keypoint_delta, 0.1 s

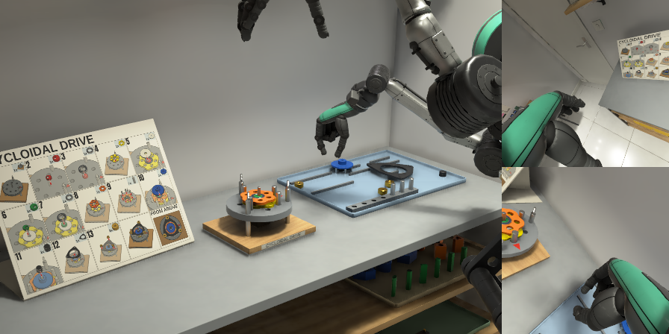R 198 619 1852, -2 100 1, -87 -2 50, 11, tips 15 28 125, 15 65 126, 6 44 74, -10 40 66, -22 39 60. L 52 207 1199, 0 100 0, 100 0 3, 96, tips 15 12 123, 21 -106 124, 4 -106 125, -13 -107 122, -28 -104 102. Base. Camera 1572, 0 34 94, 100 0 0

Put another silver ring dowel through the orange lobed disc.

R548512520506501504494500501t500500500i500500500m500500499r500500500l500500500 L500500500500500500500500500 B500500500
